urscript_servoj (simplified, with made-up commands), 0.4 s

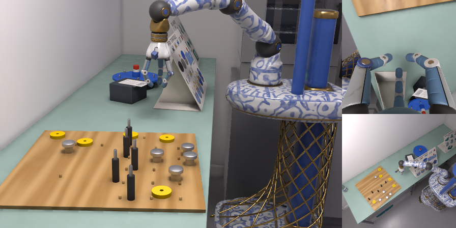R joints -50 49 -9 52 7 79 73, 482 434 157, 1 1 -100, 86 -51 0, 36, tips 0 -26 147, 22 13 147, -23 13 147. Torso joints 583. Base. Camera 259 1891 530, 11 -94 -32, -99 -13 2
servoj([-0.8717, 0.8614, -0.1627, 0.9045, 0.1260, 1.3745, 1.2730])
rq_move(190)
set_thumb([0.000, -0.026, 0.147])
set_index([0.022, 0.013, 0.147])
set_middle([-0.023, 0.013, 0.147])
set_torso([0.583])
set_base([0.000, 0.000, 0.0000])

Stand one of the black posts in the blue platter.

servoj([-0.9150, 0.8677, -0.1551, 0.8919, 0.1309, 1.3843, 1.3224])
rq_move(189)
